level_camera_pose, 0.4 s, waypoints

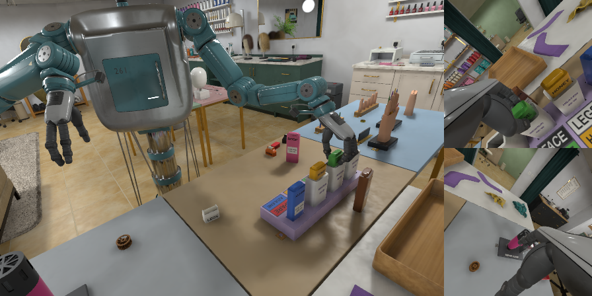R -382 215 500, 0 100 0, 12 0 -99, 96, tips 15 -12 123, 21 106 124, 4 106 125. L 310 371 602, 1 100 1, -62 0 79, 22, tips 15 -28 124, 21 -65 126, 5 -65 125. Base. Camera 1316, -5 45 89, 99 10 0
R405554375500600500512500401096t500500500i500500500m500500500 L577593400501600501438500579022t500500500i500500500m500500500 B500500500

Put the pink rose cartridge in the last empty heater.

R404554375 L577578404501600501447500585042t500511500i500489500m500489500
